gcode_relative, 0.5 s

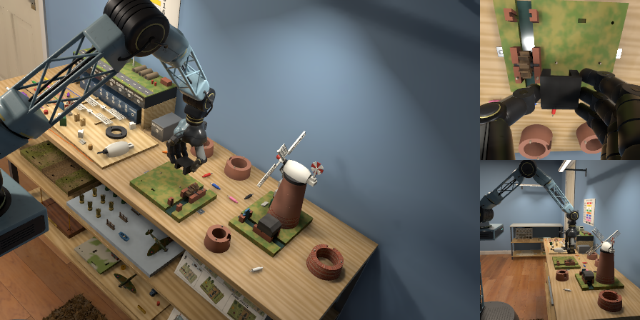R 757 -60 131, -1 5 -100, 5 100 5, 51, tips 0 -38 176, 30 36 178, 0 36 178, -30 36 178. Base. Camera -250 -865 1106, 70 41 -58, 60 -78 18

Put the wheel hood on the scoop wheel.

G91 G1 X-14.4 Y-56.9 Z-22.0 A-0.3 B-0.1 C1.2 S36.1
